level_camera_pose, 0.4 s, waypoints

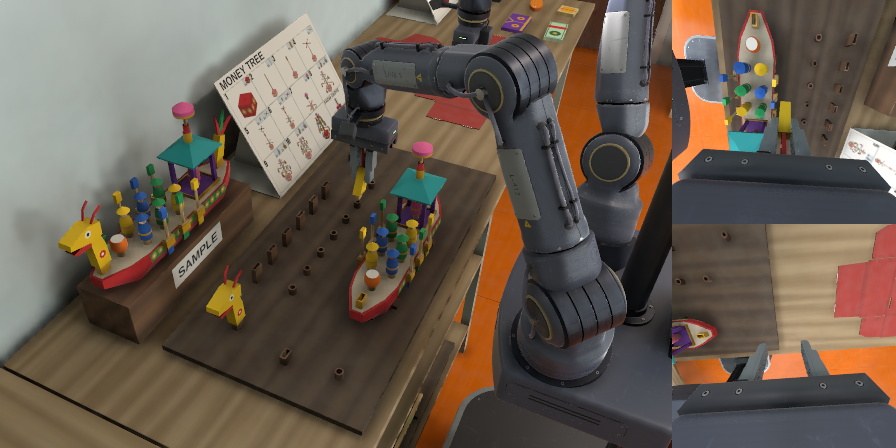R 293 722 1379, -1 100 0, 44 0 90, 48. L 52 738 1012, 0 100 0, -90 0 44, 15. Base. Camera 1746, 0 65 76, 100 0 0
R573680595499600500544500590048 L513685503500600500410500544015 B500500500

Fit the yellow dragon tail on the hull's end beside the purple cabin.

R573680595499600501544500590048 L538681536500600501410500545013
